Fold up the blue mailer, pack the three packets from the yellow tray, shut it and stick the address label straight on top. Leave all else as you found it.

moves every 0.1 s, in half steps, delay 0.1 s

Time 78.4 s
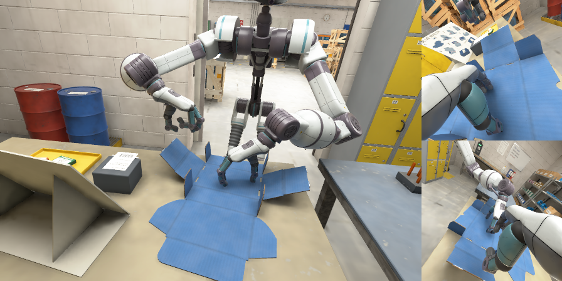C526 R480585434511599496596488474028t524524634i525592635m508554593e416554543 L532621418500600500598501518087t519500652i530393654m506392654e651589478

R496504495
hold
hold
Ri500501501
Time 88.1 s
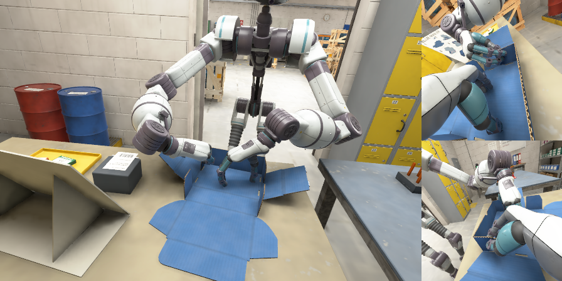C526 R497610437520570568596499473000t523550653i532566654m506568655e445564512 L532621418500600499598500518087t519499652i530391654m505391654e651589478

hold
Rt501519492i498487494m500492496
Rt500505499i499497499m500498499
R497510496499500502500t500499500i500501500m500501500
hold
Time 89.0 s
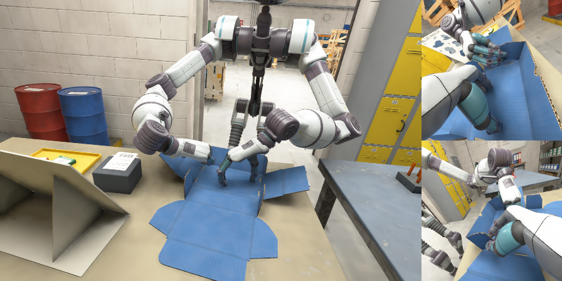C526 R497611437519571568596500473002t523547653i532569655m506570655e445564513 L532621418500600499598500518087t519499652i530391654m505391654e651589478

Ri499507500
Rt499496500
Rt499499500i499501500
Ri499500500
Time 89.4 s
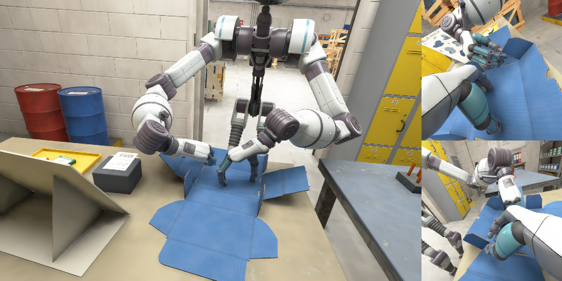C526 R497611437519571568596500473016t522540653i531576655m506576655e445564513 L532621418500600499598500518087t519499652i530391654m505391654e651589478

R497494494t499498500i499502500m500502499
R494470485t500497500
R491446475497500501500i500502500m500502500
R489442466492500502500t500497500i500503500m500503500
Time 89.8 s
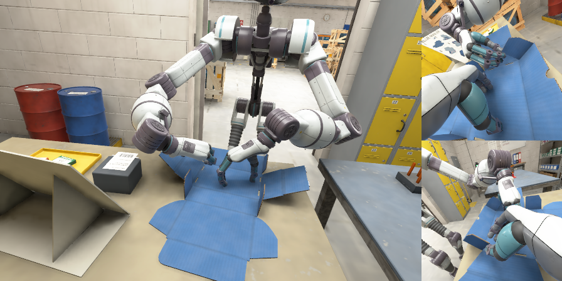C526 R497607436520571568596500472020t521538653i530578655m506578654e445562511 L532621418500600499598500518087t519499652i530391654m505391654e651589478

R486454458486500504500i500503500
R485472448478500506500t500497500i500504500m500503500
R483484440472500510500i500502500e500464479
R481492435466500511500t500497500i500503500m500503500e498466483
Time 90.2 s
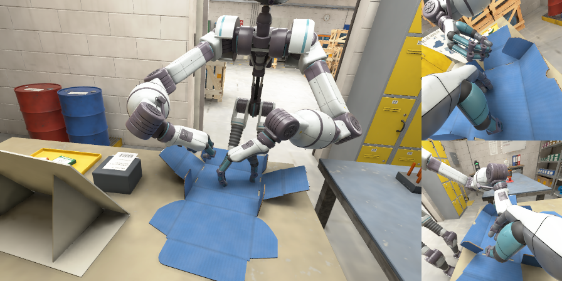C526 R494599426517579559596500472026t521535653i530582655m506581654e445555507 L532621418500600499598500518087t519499652i530391654m505391654e651589478

R479496431462500511500e498472487
R479500431462500511500t500497500i500503500m500503500e498482492
R479500431462500511500e497486496
R478504436462500511500t500497500i500503500m500503500e496490498
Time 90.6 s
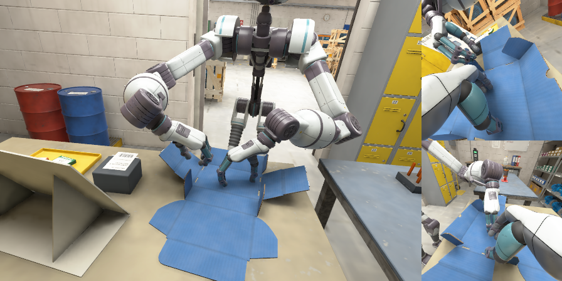C526 R490598412510592537596500473032t521532653i530585655m506584654e445551504 L532621418500600499598500518087t519499652i530391654m505391654e651589478

R482506442465500510500t500499500i500501500m500501500e495494502
R486516456473500508500e495500504
R490526469483500506500t500502500i500497500m500498500
R494532483t501503500i500498500m500499500
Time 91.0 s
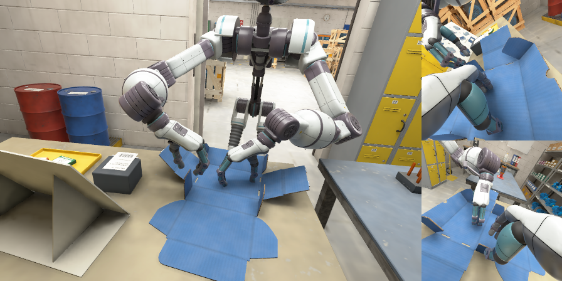C526 R487600401505599516596500473035t521530653i530586655m506586654e445550504 L532621418500600499598500518087t519499652i530391654m505391654e651589478

R498536492496500500500t500499500i500499500
R499540497t500502500i500498500m500497500
R496540498t500503500i500495500m500495500
R499540497
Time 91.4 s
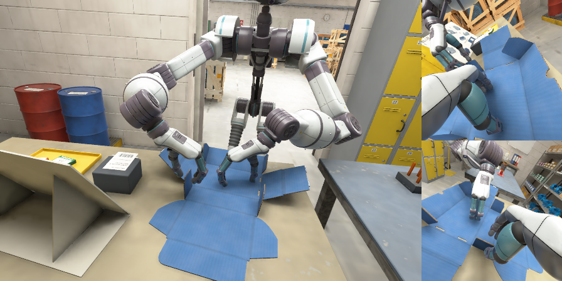C526 R486606399504599513596500473031t521532653i530583655m506583654e446553504 L532621418500600499598500518087t519499652i530391654m505391654e651589478

R499536497t500504500i500496500m500496500
hold
R499508497t500501500m500499500
Rt500506498i500494498m500498499
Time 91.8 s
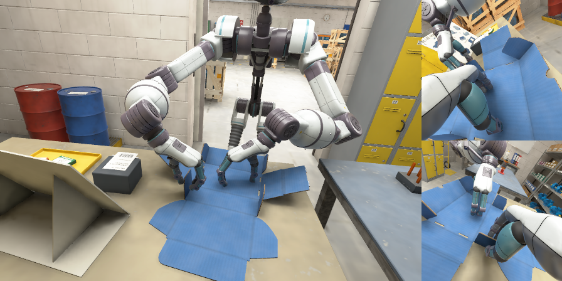C526 R486612399504599513596500473022t522537653i530579655m506578654e447555505 L532621418500600499598500518087t520499652i530391654m505391654e651589478

Rt500500501i500498500m500498500
Rt500502501i500496501m500496501
Rt500501501i500498501m500496501
Rt500505500i500495500m500495500
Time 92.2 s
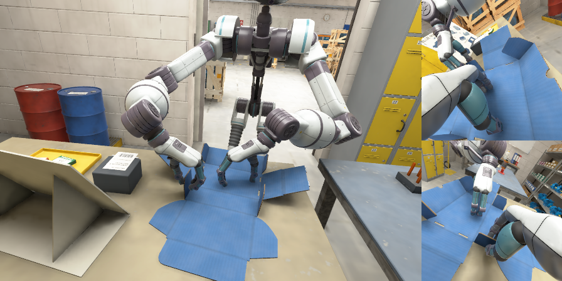C526 R486612399504599513596500473017t522538653i530575655m506576655e447555505 L532621418500600499598500518087t520499652i530391654m505391654e651589478

Rt500505500i500494500m500494500
Rt500505500i500494500m500494500
Rt500505500i500494500m500494500
Rt500505500i500495500m500495500
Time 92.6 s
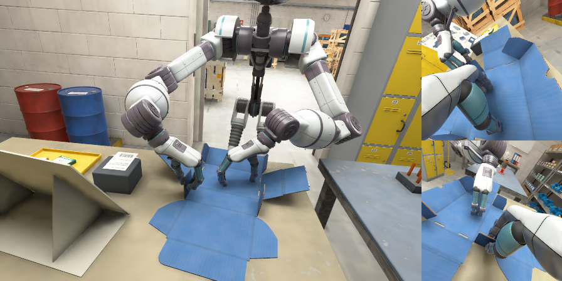C526 R486612399504599513596500473004t522544653i530568655m506569655e447555505 L532621418500600499598500518087t520499652i530391654m505391654e651589478

Rt500503500
Rt501511496i500492496m500496497
Rt502523491i499485493m500493495
Rt504532486i499480490m500490494
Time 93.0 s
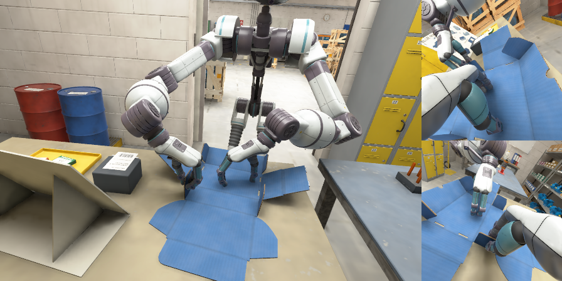C526 R486612399504599513596500473000t522546653i530565655m506566655e447555505 L532621418500600499598500518087t520499652i530391654m505391654e651589478

hold
Ri500479491m501489495
R500496504489502503500
R504488518475502509500
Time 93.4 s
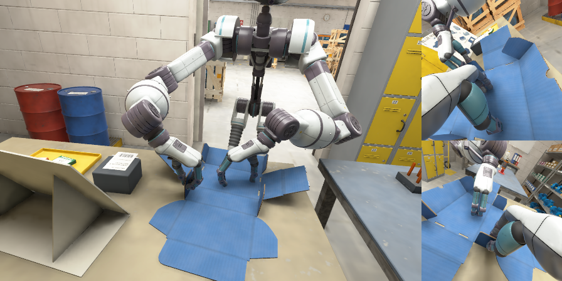C526 R486612399504599513596500473000t521548653i529565655m506566654e446556506 L532621418500600499598500518087t520499652i530391654m505391654e651589478

R505484532465500510500
R507482538462500511500e430514585
R509486537463500509500e436510583
R514486537463500509500
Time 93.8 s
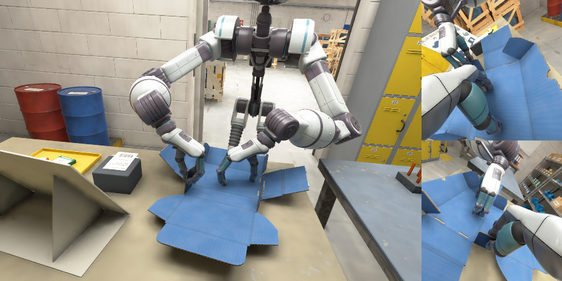C526 R487609405496599488596501472000t523547653i532564655m506565654e432559523 L532621419500600500598500517087t519499652i531392654m506391654e651589478

R513490539463500509500
R514494542463500509500
R514498542463498509500
R514502542463498509500
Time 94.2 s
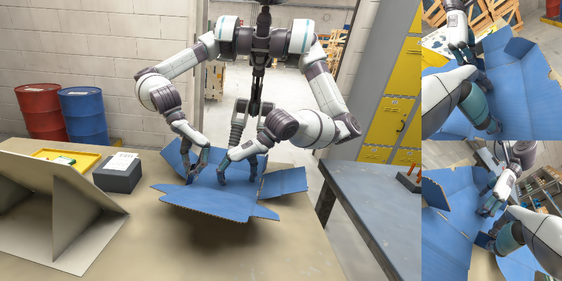C526 R489607411488592462596501472000t522547653i532564655m506564654e423562539 L532621419500600500599500517088t519499652i531391654m506391654e651589478

R514508540463498509500
R514514540463500509500
R514520540465500510500
R514526540467498509500
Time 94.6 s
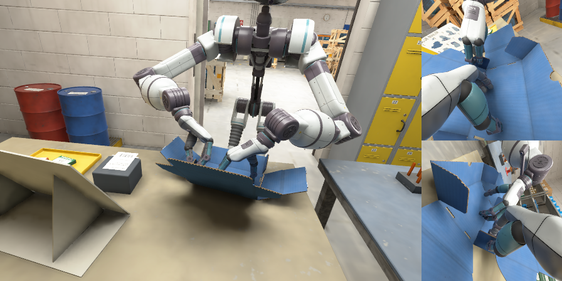C526 R491607418482577439596500472000t522547653i532564655m506564654e418566554 L532621419500600500599500517088t519499652i531391654m506390654e651589478

R513530535473498508500t503531486i497479489m501492495
R510534531478500506500
R508530523486500504500
hold
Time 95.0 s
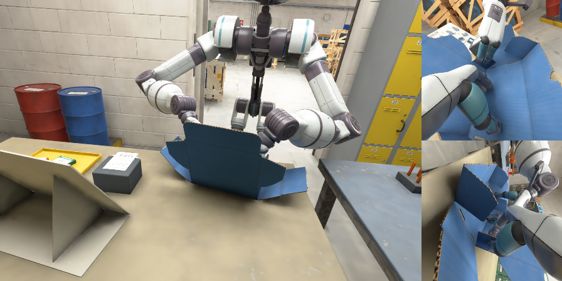C526 R493610424478562425596500472000t520548653i530565655m507565653e419572565 L532621419500600500599500517088t519499652i531391654m506390654e651589478

hold
R501512498503500499500t506530487m500491497
hold
hold
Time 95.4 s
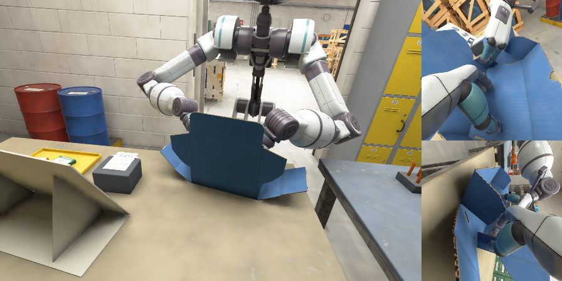C526 R493611424478560423596500472000t520548652i530565655m507565653e419573565 L532621419500600500599500517088t519499652i531391654m506390654e651589478

R502518508
R505524516
R506522515
L502526496
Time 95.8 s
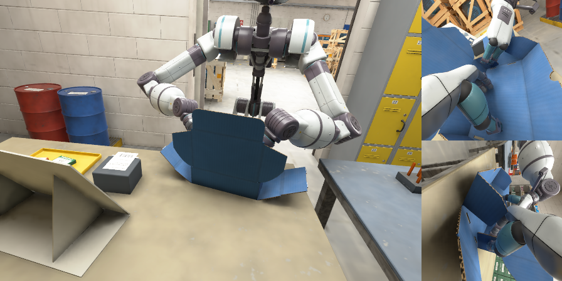C526 R494612426478560423596500472000t520548652i530565655m506565654e419574567 L532621419500600500599500517088t519499652i531391654m506390654e651589478

hold
Rt508530487i499477489
hold
R500512500
R500514500 L502520496i499499500
L504486497t502497501m499499501
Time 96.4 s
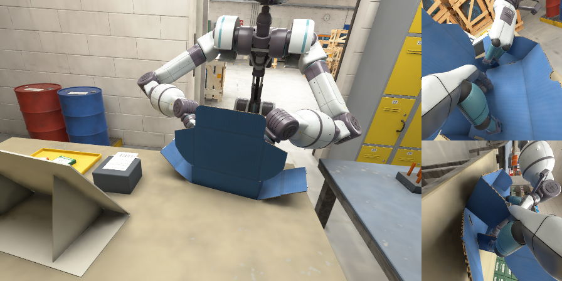C526 R494613427478560423596500472000t519548652i527565655m506565654e419574567 L532621419500600500599500517088t519499652i531391654m506390654e651589478

L506446497502500501500i499498500m499498501
R498512499 L516418500502504505500t501501500i499496500m500497500
L528418507501508510500t501501500i500498500m500498500
L548438513500514516500t501504500i500496500m500496500
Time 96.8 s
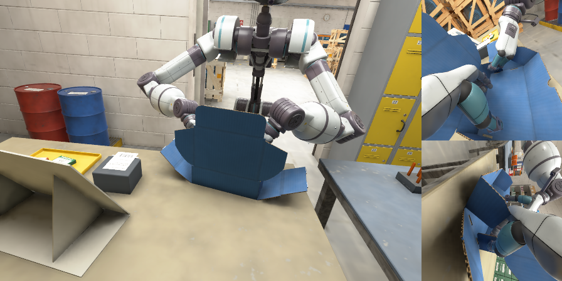C526 R494613427478560423596500473000t519548652i527565655m506565654e419574567 L535607419496600500599504514090t521497653i530387655m506387655e655585475

L562448512502520522500t500501500i500499500m500499500
L573460513504524523500t500504500i500496500m500496500
L576462512504526525500t500501500i500498500m500499500
L576464515504526525500t500504500i500495500m500495500
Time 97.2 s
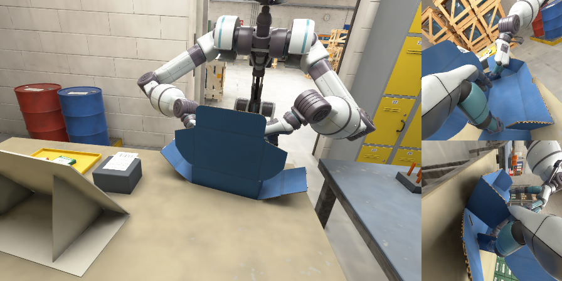C526 R494613427478560423596500473000t519548652i527565655m506565654e419574567 L548597423481598502598519499097t521501653i530384655m506384655e668584481

L576464515504526525500t500501500i500499500m500499500
Rt510530487 L576466515504526525500t500504500i500496500m500496500
L576466515504528525500t500501500i500499500m500499500
L575466514505528523500t500504500i500496500m500495500
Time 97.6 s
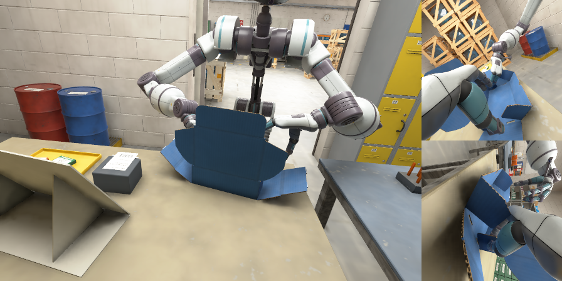C526 R494613427478560423596500473000t519548652i527565655m506565654e419574567 L563589427464593508591537481104t521504653i530380655m505380655e679583488

L569468511505524523500
L545482506504516514500
hold
L498502499503502499500
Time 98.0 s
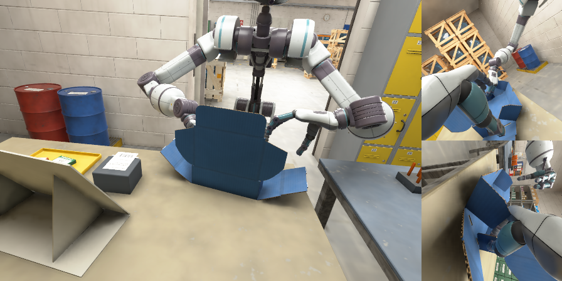C526 R494613427478560423596500472000t519548652i527565655m506565654e419574567 L572584429455588514584547472110t521507653i530377655m505377655e682583491

hold
hold
hold
L499504497
hold
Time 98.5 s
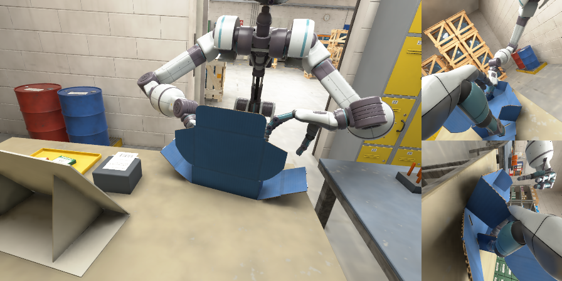C526 R494613427478560423596500473000t519548652i527565655m506565654e419574567 L572584429455588515584547472110t521507653i530377655m505377655e682583491

Rt511530487
hold
hold
Le514484496
Le531460490
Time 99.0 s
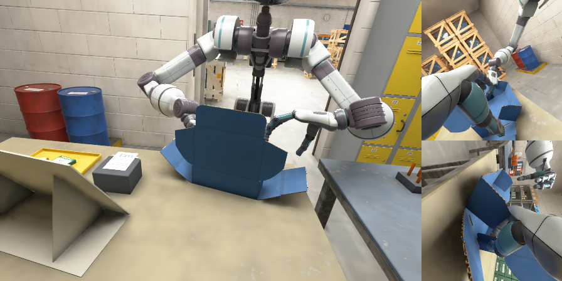C526 R494613427478560423596500473000t520548652i527565655m506565654e419574567 L572584429455588515584547472110t521507653i530377655m505377655e683583491

Le543444485
Le544438483
Le539438483
L499500497e536438485
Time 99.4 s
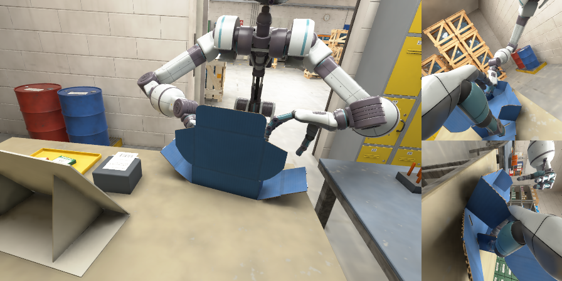C526 R494613427478560423596500473000t520548652i527565655m506565654e419574567 L572584429456588515584547472109t521507653i530377655m505377655e691570487

Le531442485
Le527442485
Le524444486
hold
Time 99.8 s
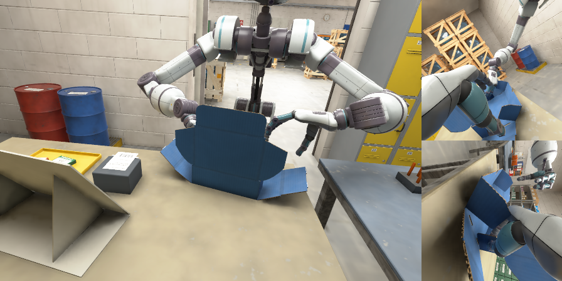C526 R494613427478560423596500472000t520548652i527565655m506565654e419574567 L572585429456588515584547472109t521507653i530377655m505377655e697558484

Le506484497
hold
hold
Rt512530486i501476489m500492496
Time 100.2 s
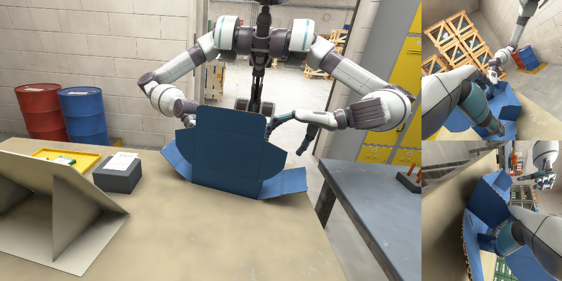C526 R494613427478560423596500473000t520548652i527565655m506565654e419574567 L572584429455588515584547472109t521507653i530377655m505377655e698556484

hold
Lt509496502i500495499m500499500
Lt545469500i502480493m500488499
Lt570434483i504465483m500468495
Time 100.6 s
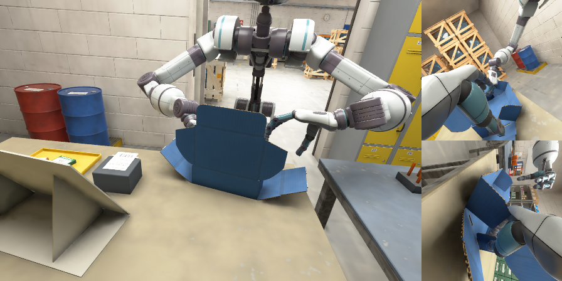C526 R494613427478560423596500473000t521548652i531565655m506565654e419574567 L572584429455588515584547472109t527505654i530374654m505376655e698556484

Lt561406458i506457472m501452484
Lt514400442m501450474
Lt482428455m501472482
Lt475462475i502495494m500488489
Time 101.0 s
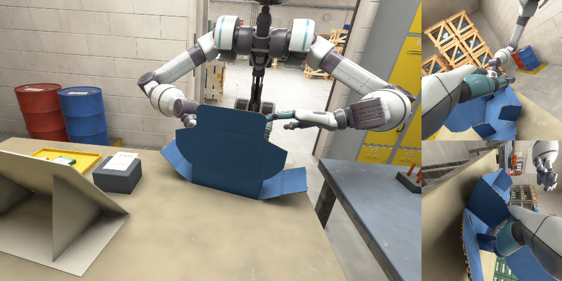C526 R494613427478560423596500473000t521548652i531565655m506565654e419574567 L572584429455588515584547472052t595397607i536329627m506319635e698556484

Lt489488492i501495494m500494494
Lt492496499
L499528497m500497497
L500570496t496498499
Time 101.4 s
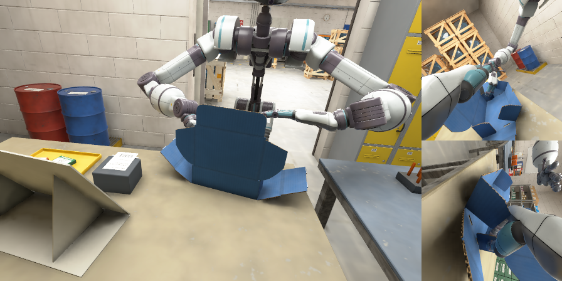C526 R494613427478560423596500473000t521548652i531565655m506565654e419574567 L572585429455588515584547472036t574373593i537323620m506310626e698557484

L501604494e487536511
L502610492e485536510
L500606491e484538509
L501604494e481540510
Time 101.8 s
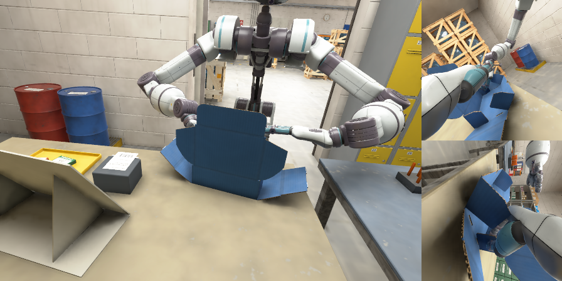C526 R494613427478560423596500473000t522548652i531565655m506565654e419574567 L572604428455588516584547472035t572372592i537323620m506311626e694565486

L499588493e482534508
L498570495e484524505
L496550491
L492534482
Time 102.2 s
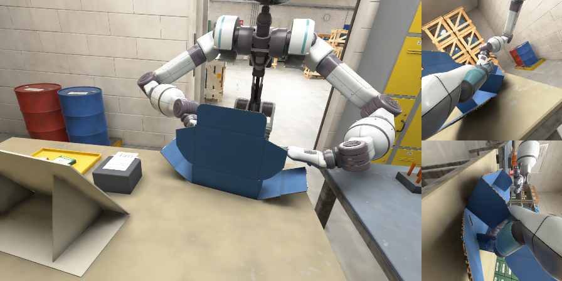C526 R494613427478560423596500472000t522548652i531565655m506565654e419574567 L572621427455588516583548472035t572372592i537323620m506311626e691571487

L488520473
L485516464
L483518461
L482520458i500504504
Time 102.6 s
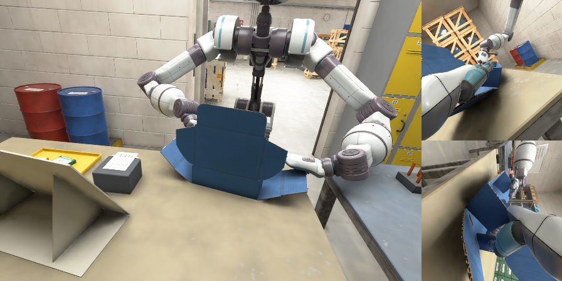C526 R494613427478560423596500472000t522548652i531565655m506565654e419574567 L570624421454587516583548473037t572372591i537320616m506311626e684573484

L481524460i501504505
L482526463i501504505
L483526468500500496500e467502477
L486528476503500495500i501504505
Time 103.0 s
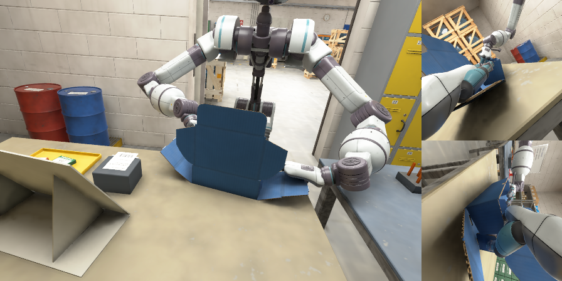C526 R494613427478560423596500472000t522548652i531565655m506565654e419574567 L567628413454587516583549473036t572372591i537321618m506311626e676576479

Rt511530487i498475488m500493497 L488530484508500493500i501504505
L491530495513500493500
L496526500511500492500i501504504
L498524499m495503504
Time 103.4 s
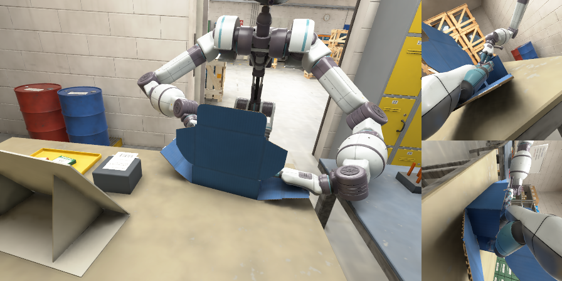C526 R494613427478560423596500473000t521548652i528565655m505565654e419574567 L565631411455587522583550476037t572372591i537323619m511307621e671577477

hold
hold
Rt510528488i501476488m501494497 L499520497503498490500m493505506
Rt505514496i501488496m501497499 Li502503503m492505507
Rt500499500i500501500m500499500 Lm491505507
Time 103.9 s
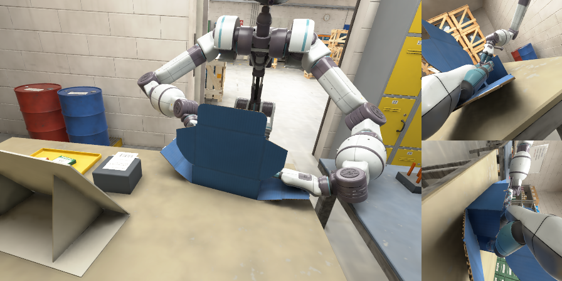C526 R494613427478561423596500473000t521548652i528565655m505565654e419574567 L565631411455586523583550475036t572372591i537324620m511307621e671577477

Rm500501500 Lm490506507
L499522497i502503504m490508510
Rt501500500i500501500m500501500 Lm489509510
Rt501499500i500501500m500502500 Li502503503
